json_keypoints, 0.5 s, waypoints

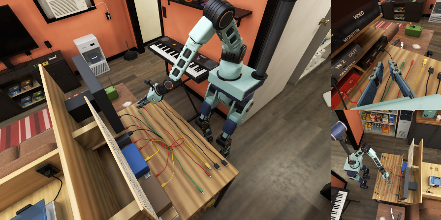R 587 -205 190, 52 -55 -65, -73 -68 0, 20. Base. Camera 800 487 889, -32 -58 -74, -80 59 -11
{"arm": {"points": [524.6, -138.2, 268.2, 601.3, -191.2, 190.1, 572.2, -218.3, 190.0]}, "base": [0.0, 0.0, 0.000]}

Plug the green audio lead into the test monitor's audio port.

{"arm": {"points": [541.9, -181.3, 231.3, 594.0, -259.1, 153.7, 557.0, -273.9, 153.9]}}
